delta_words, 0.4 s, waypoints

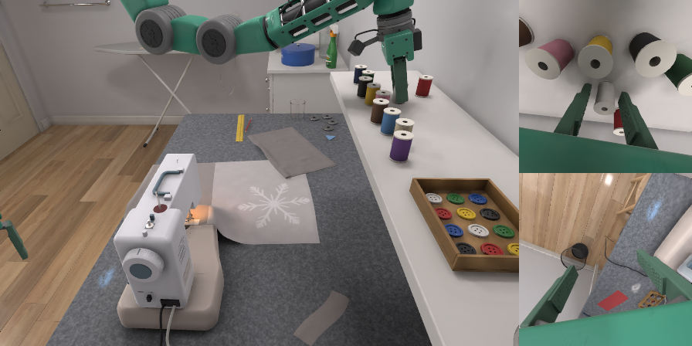R -569 516 462, 0 100 0, 81 0 58, 104. L 299 265 691, 26 97 -5, 21 0 98, 46. Base. Camera 738, -2 55 83, 100 3 0

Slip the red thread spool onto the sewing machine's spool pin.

L right 7 up 40 away 3 B500500500
